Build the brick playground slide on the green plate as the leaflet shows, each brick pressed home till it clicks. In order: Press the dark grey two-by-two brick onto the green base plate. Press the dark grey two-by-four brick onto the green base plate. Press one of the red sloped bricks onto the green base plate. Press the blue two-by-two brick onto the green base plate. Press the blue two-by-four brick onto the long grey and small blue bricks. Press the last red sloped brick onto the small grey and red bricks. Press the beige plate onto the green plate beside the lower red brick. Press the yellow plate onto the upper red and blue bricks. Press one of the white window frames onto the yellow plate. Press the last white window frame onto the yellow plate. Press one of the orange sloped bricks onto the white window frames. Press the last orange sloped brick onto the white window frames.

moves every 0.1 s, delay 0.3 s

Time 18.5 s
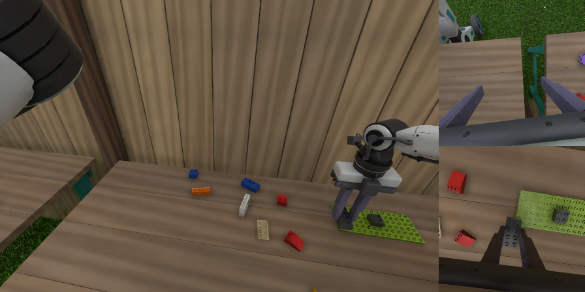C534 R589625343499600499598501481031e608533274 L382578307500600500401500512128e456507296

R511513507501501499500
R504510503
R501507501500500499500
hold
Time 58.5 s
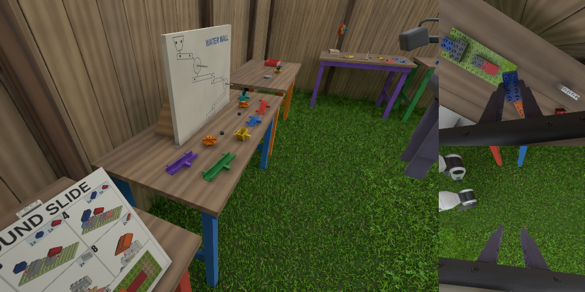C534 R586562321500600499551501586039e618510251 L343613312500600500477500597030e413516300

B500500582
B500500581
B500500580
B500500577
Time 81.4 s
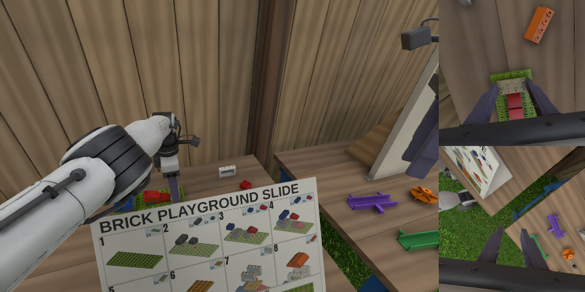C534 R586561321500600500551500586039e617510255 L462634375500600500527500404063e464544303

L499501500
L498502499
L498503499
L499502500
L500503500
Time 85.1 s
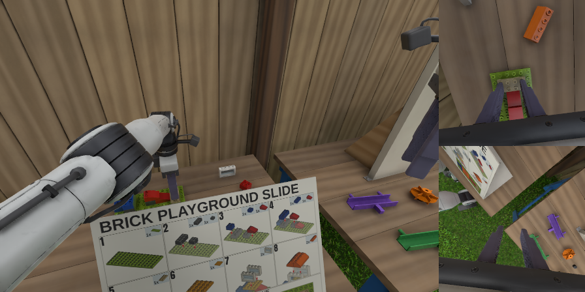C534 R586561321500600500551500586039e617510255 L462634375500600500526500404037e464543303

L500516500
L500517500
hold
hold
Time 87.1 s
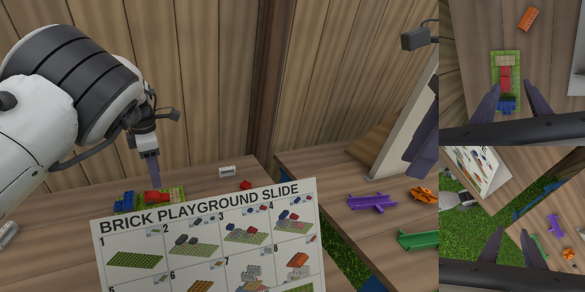C534 R586562321500600500551500586039e617510255 L450609365501600501541500409064e467517297

L469503459499484501500
L471506458499484500500
L473509457499485500500
L475512456499485500500
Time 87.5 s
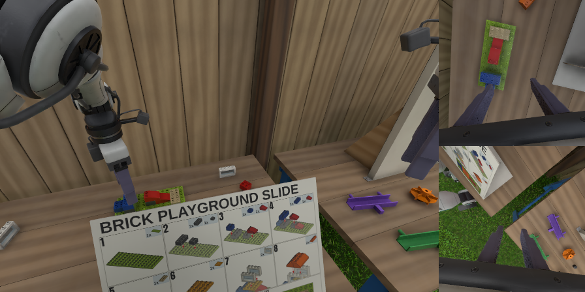C534 R586562321500600500551500586039e617510255 L435607349500600501561500421086e465503291

L478514456499485500500e498494495
L480515455499485501500
L482517455500485501500
L484519455500485500500
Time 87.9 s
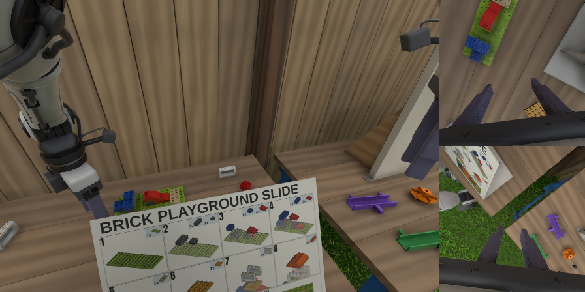C534 R586562321500600500551500586039e617510255 L424611330501600500578500437086e463496287

L486521455499486500500
L488523456499487500500
L491524459500488500500e474502509
L494524465500490500500e482510513
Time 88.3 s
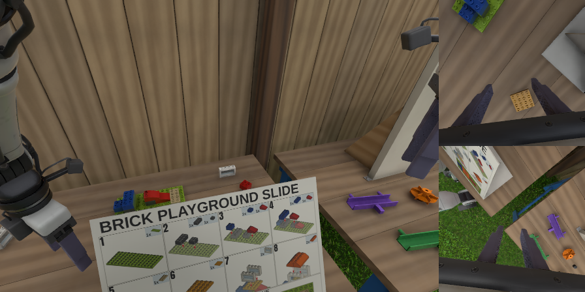C534 R586561321500600500551500586039e617510255 L416618310500600501590500456086e458493286

L495522474499492501500e489515514
L497518485e496516512
L499512493500498500500e500513509
L500505498
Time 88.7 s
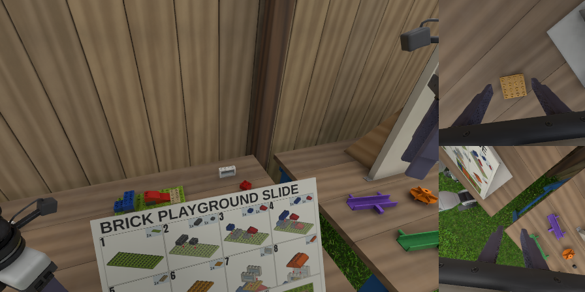C534 R586562321500600500551500586039e617510255 L412629294500600500596500472086e447494290

L500501500
L500500500
hold
hold
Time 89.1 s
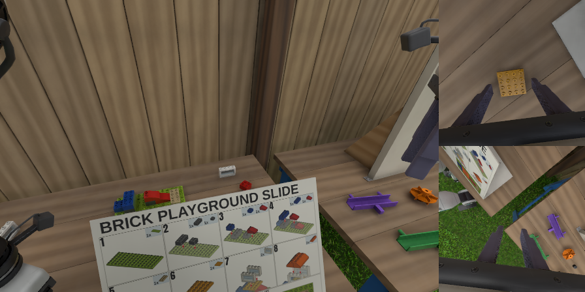C534 R586562321500600500551500586039e617510255 L412633291500600500597500475086e446499294

L500505500e503507504
L500510500e505513507
L500511500e504513508
L500509501500500500460e503511506
L500507500500500500460e503509505
L500505500500501500460e503507504
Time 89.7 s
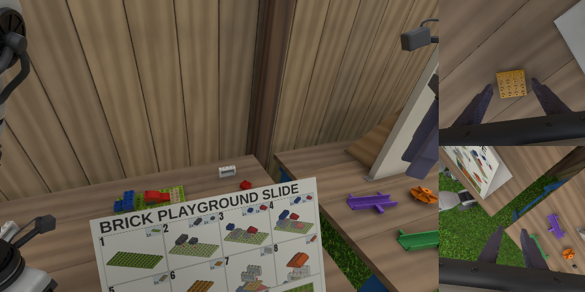C534 R586562321500600500551500586039e617510255 L412636290500600500597500475086e447502295

hold
L500501500500500500500
hold
hold
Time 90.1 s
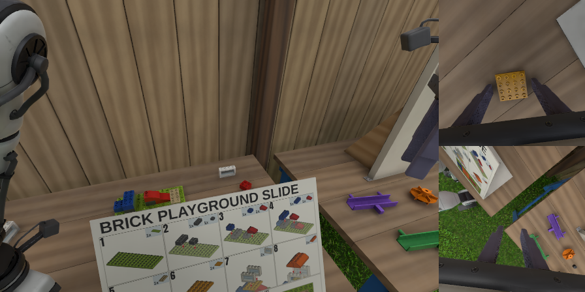C534 R586562321500600500551500586039e617510255 L412639291500600500597500474086e448506298

hold
L500500500500500500460
L500500500500500500460
L500500500500500500490
L500500500500500500490
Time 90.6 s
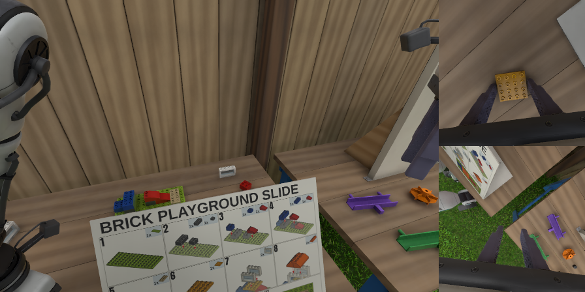C534 R586562321500600500551500586039e617510255 L412639291500600500597500474063e449506298

L500500500500500500490
hold
L501495503500501500500e507497497
L503485509500503500500e519494493
L506478520500508500500e529492489
L510477535500514500500
L513480544499517500500e524494489
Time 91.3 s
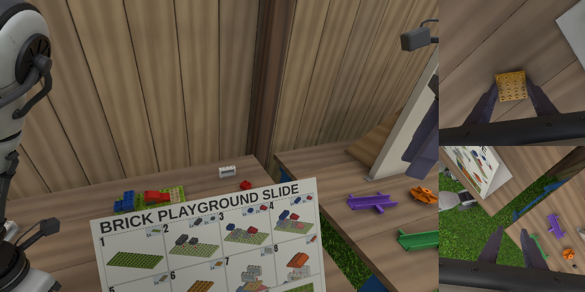C534 R586562321500600500551500586039e617510255 L412637292500600500596500473063e450506297

L514482548500518500500
L514485548500519500500
L514487549500519500500e506503499
L514489550501519499500e501504502
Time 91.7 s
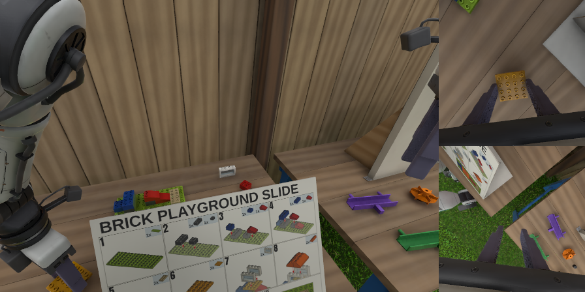C534 R586562321500600500551500586039e617510255 L417628307500600499589500454063e461503292

L514490550501519499500e501509505
L514492550501520500500
L515493550501520500500
L515495550501520500500
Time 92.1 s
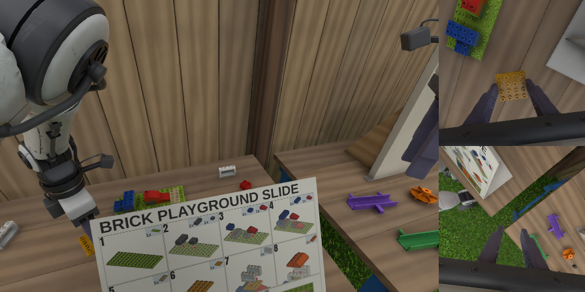C534 R586562321500600500551500586039e617510255 L423622329500600499571499430063e466504292

L514497551501519500500
L513501548501518499500
L512505543501516499500e491532514
L509508532501512500500e497533511
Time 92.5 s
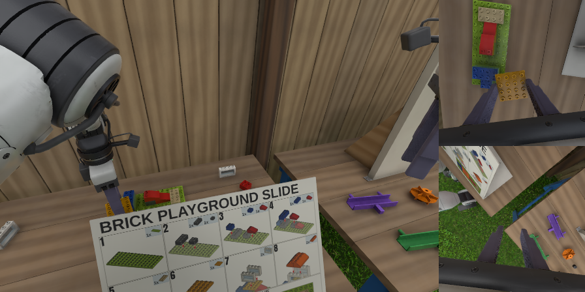C534 R586562321500600500551500586039e617510255 L430619350500600499547500412063e465511296

L506511518501507500500e499524507
L503510508501503500500
L501508503
L500505501
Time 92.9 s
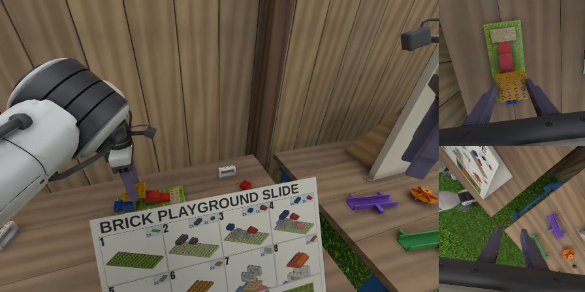C534 R586562321500600500551500586039e617510254 L434622366500600499528499404063e461525302

hold
hold
hold
L501501500
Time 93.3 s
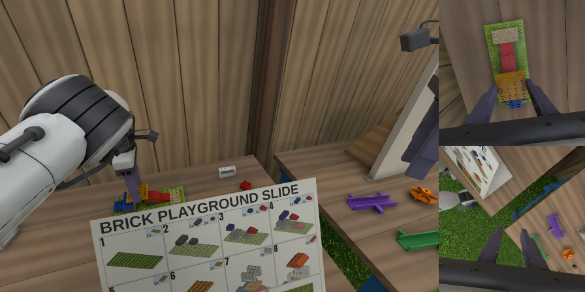C534 R586562321500600500551500586039e617510255 L435625367500600500527500404063e460529303

L501502500
L500503500
L500503500
L500504500
L500504500
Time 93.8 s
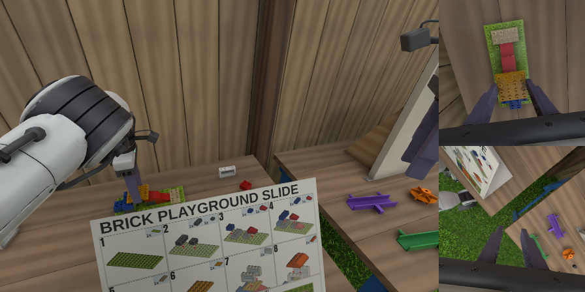C534 R586562321500600500551500586039e617510255 L435626367500600500527500404063e460529303

L500505500
L500508500
L500512500
L500514500
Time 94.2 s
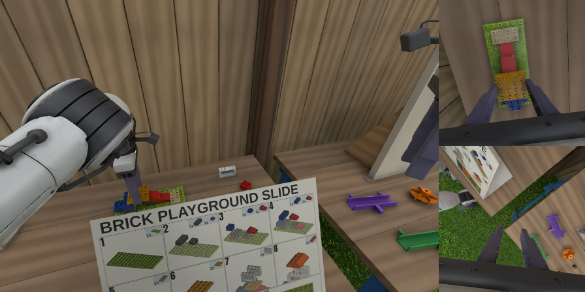C534 R586562321500600500551500586039e617510255 L435627367500600500527500404063e460530303

L500513500500500499500
hold
L500512500
hold
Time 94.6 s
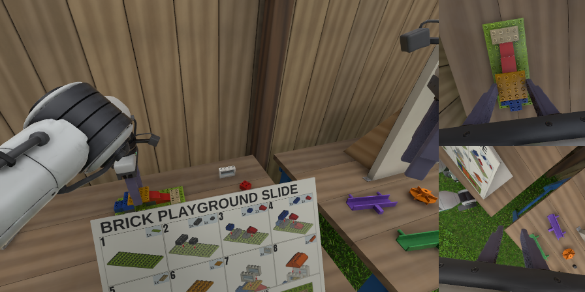C533 R586562321500600500551500586039e617510255 L435628368500600500527500404063e460531304

L500511500
L500506500
L500502500500500500513
L500500500
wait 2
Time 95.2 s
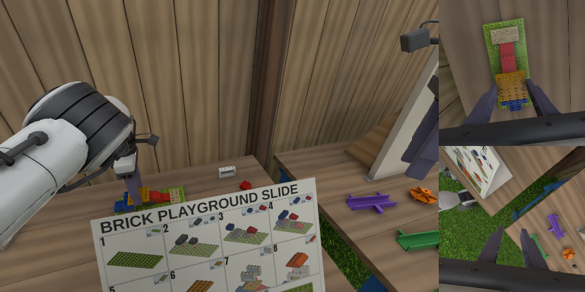C534 R586562321500600500551500586039e617510255 L435628368500600500526500404063e460531304

L500500500
hold
hold
L499489500
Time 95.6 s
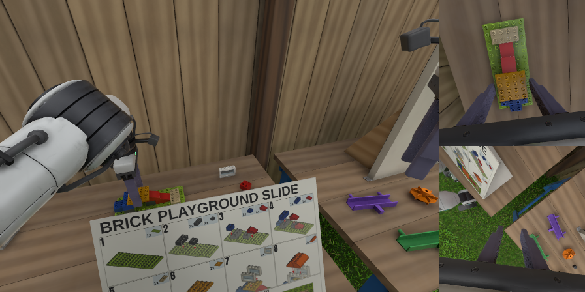C534 R586562321500600500551500586039e617510255 L435628367500600500526500404076e460530303

L496479499500498500462
L484475494500493500500
L471479489500487500500
L461487486500482500500
L457495484499480500500
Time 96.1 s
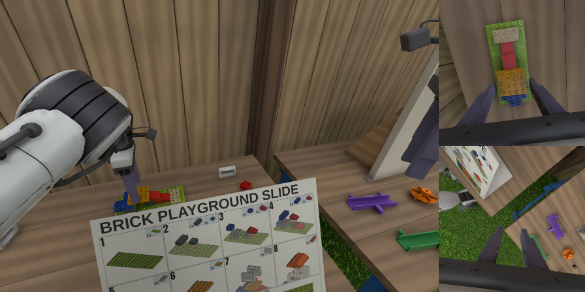C534 R586562321500600500551500586039e617510255 L433622367500600500529500404076e460527303

L455500484499479500500
L455502484500479500500
L455504484500480500500
L455506484500480500500
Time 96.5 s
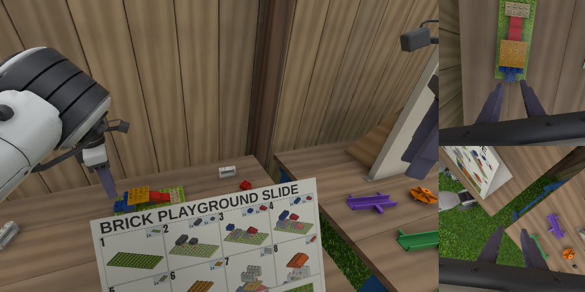C534 R586562321500600500551500586039e617510255 L416617361500600500553500415038e456522303

L455507484500480501500
L455507484500480501500
L455507484500479501500
L456507484500479500500
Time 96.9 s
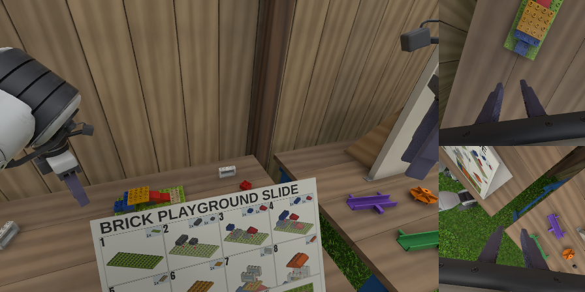C534 R586562321500600500551500586039e617510255 L397619354501600500577499436038e446522304

L456507484500480500500
L456507484500480500500
L456507485500480501500
L457506485500481501500
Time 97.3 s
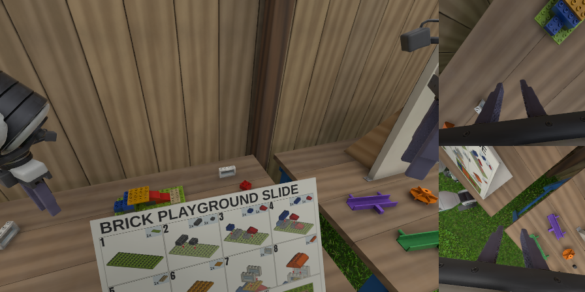C534 R586562321500600500551500586039e617510255 L377622347501600500593499463038e434526305

L462504486500483500500
L468503488500485500500
L477502492500489501500
L485501495500493501500
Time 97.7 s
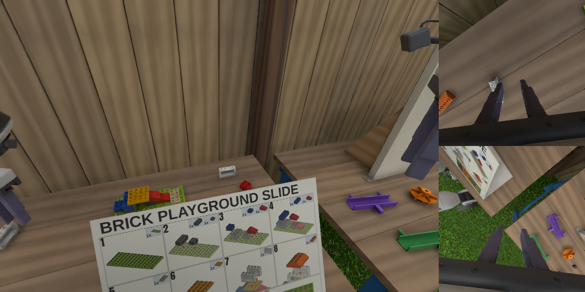C534 R586562321500600500551500586039e617510255 L358625340500600500600500492038e420531304

L493500498
hold
hold
L500505501
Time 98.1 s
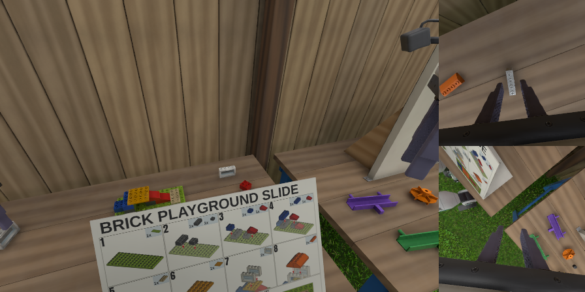C534 R586562321500600500551500586039e617510255 L349626337500600499600500506038e411535302

L500510501501501500500
L500518500
L500521500500500500462
L500517500
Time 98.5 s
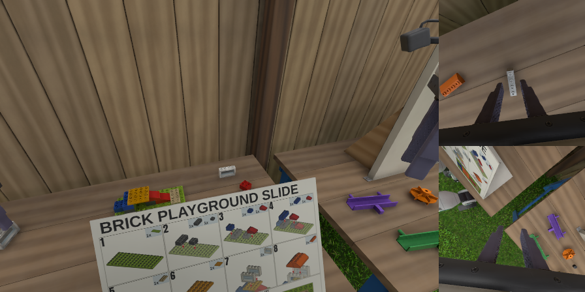C534 R586562321500600500551500586039e617510255 L349627338500600500600500506038e411535302

L500509500
hold
hold
hold
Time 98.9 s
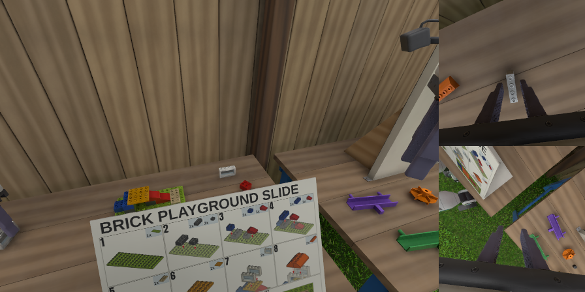C534 R586562321500600500551500586039e617510255 L349634337500600500600500506038e410540302

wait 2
L505491502500503500500
L511482505500506500500
L523477510500510500500
L534478514499515500500
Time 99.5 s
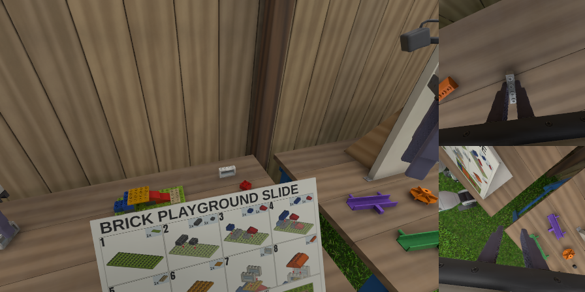C534 R586562321500600500551500586039e617510255 L349635337500600500600500506014e410540302

L540481517499519500500
L542484518499519500500
L542486518500519499500
L542488518500520499500
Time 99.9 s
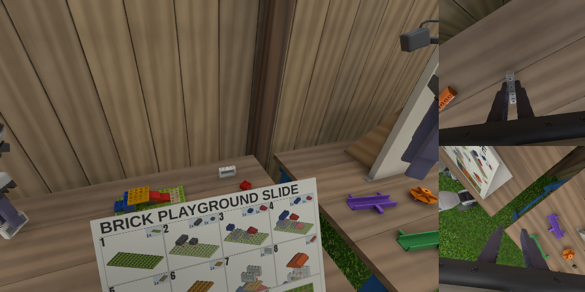C534 R586562321500600500551500586039e617510255 L359626342500600500600500490014e419533304

L543489519500520499500
L544490519500520500500
L543491518500520500500
L543492518500520500500
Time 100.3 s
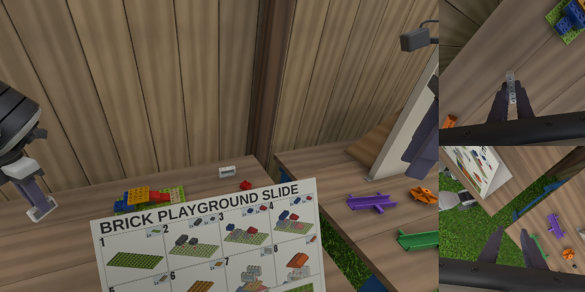C534 R586562321500600500551500586039e617510255 L377620349500600500592500462014e432527306

L543493519500520499500
L543494520500520499500
L543495519500520500500
L544497519500520500500
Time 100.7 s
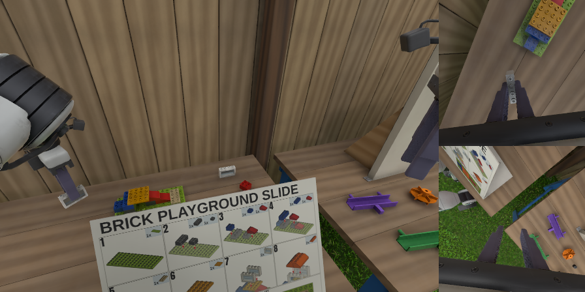C534 R586562321500600500551500586039e617510255 L396616357500600500576500436014e444524305

L544498519500519499500
L541501518500519499500
L536505515500517500500
L530508513500514500500
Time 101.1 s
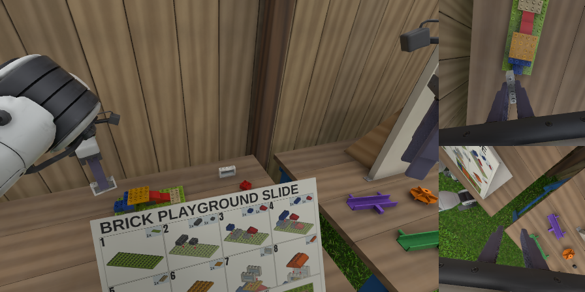C534 R586562321500600500551500586039e617510255 L415613365500600500553500415014e452524304

L519510509501509499500
L509511504500504499500
L503509501
L500507500
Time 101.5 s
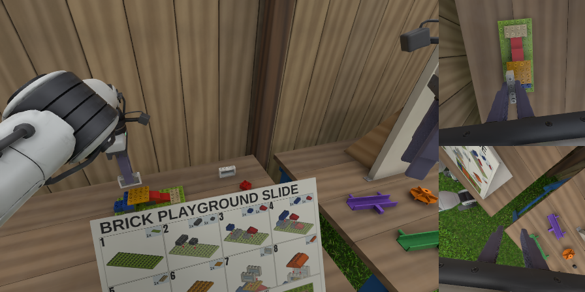C534 R586562321500600500551500586039e617510255 L431615372500600500530500405014e456529304

L500503500501500500500
hold
hold
L499500500
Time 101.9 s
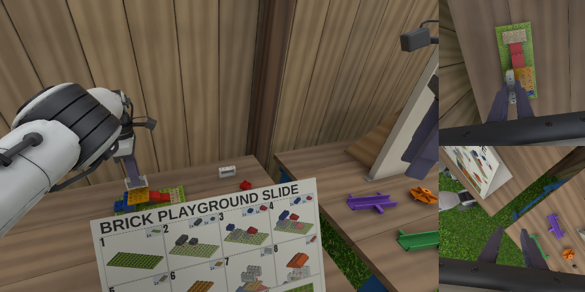C534 R586562321500600500551500586039e617510255 L433619373501600499527499404014e456532305

hold
L499501500
L500502500
L500503500
L500504500
L500504500
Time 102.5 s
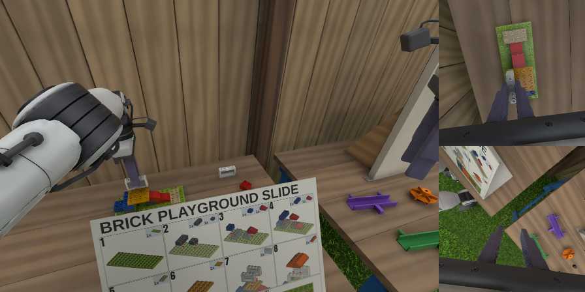C534 R586562321500600500551500586039e617510255 L433619373500600500527500404014e456531305

L500504500
L500505500
L500508500
L500511500e502511501
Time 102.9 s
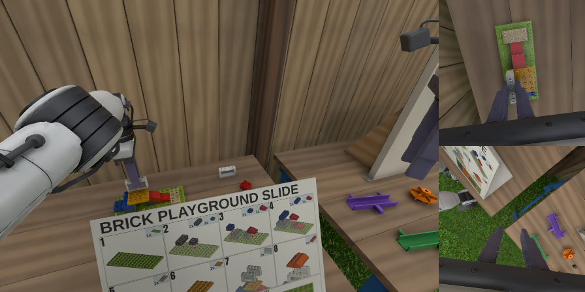C534 R586562321500600500551500586039e617510255 L433621373500600500527500404014e456532305

L500513500e501510501
hold
hold
hold
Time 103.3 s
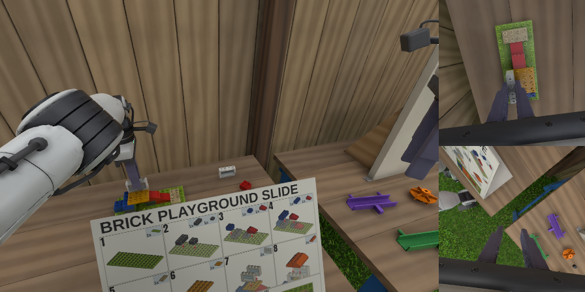C534 R586562321500600500551500586039e617510255 L433622374500600500527500404014e456534305

L500506500
L500502500499500500514
L500500500
hold
hold
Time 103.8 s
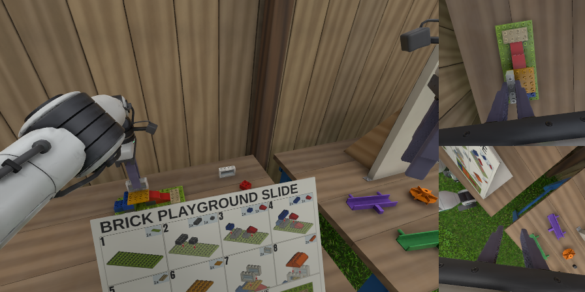C534 R586562321500600500551500586039e617510255 L433622374500600500527500404014e456534305

hold
hold
hold
hold
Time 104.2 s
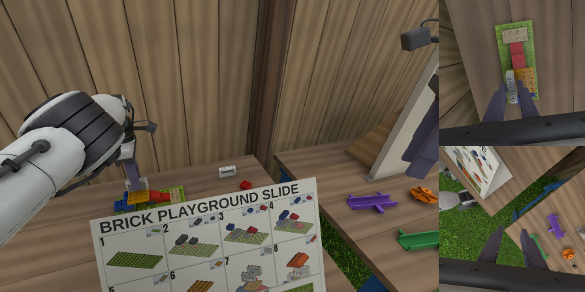C534 R586562321500600500551500586039e617510255 L433622373500600500527500404029e456534305

L500491500
L500480499
L501470495
L502469490
L502480493e506480493
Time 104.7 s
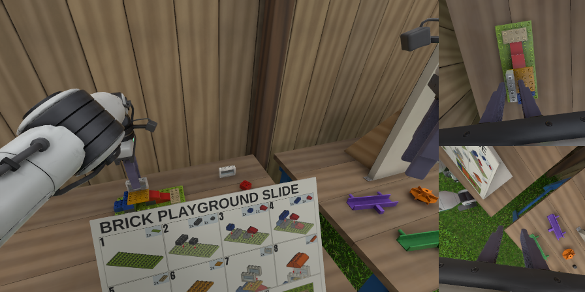C534 R586562321500600500551500586039e617510255 L433619373500600500527500404028e456533305

Le495485497
L499500500e490489499
Le490490499
L502493494500500500540e496482495
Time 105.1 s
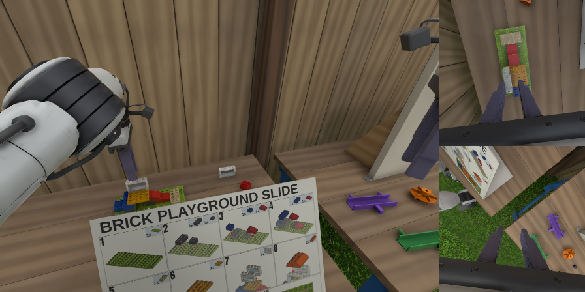C534 R586562321500600500551500586039e617510255 L434609370500600500527500404028e460524302

L505481482500500500540e508469486
L507474474500500500540
L507477473500500500540
L506485477500500500540
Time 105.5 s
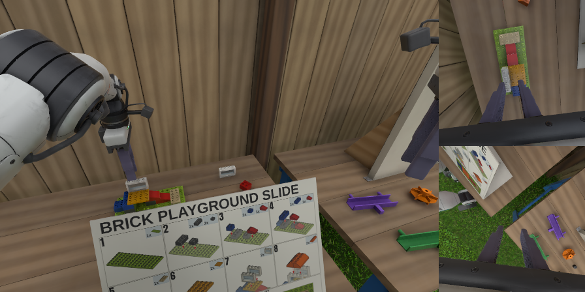C534 R586562321500600500551500586039e617510255 L434607368500600500527500404028e456518301

L504493483499500500540
L502497489499500500520
hold
hold
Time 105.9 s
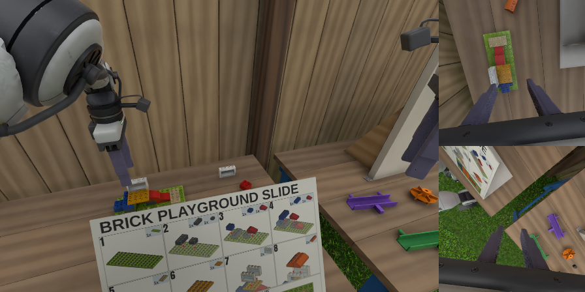C534 R586562321500600500551500586039e617510255 L437598358500600501527501404068e464505293

hold
hold
L500500500
hold
